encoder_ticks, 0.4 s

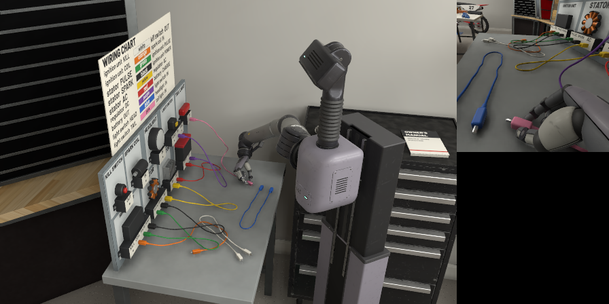R joints 110 124 40 55 142 93 99, 71 -493 12, -18 64 -74, 96 26 0, 2, tips 12 28 104, 13 49 105, 6 37 58, -8 34 52. Torso joints 789. Base. Camera 836 1043 1122, -35 -80 -49, -91 40 -1
3295,3462,2503,2675,3669,3104,3180,2,12,28,104,13,49,105,6,37,58,-8,34,52,789,0,0,2048

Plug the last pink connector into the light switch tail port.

3295,3462,2503,2675,3669,3104,3180,0,15,36,102,14,41,102,6,37,54,-8,34,48,789,0,0,2048
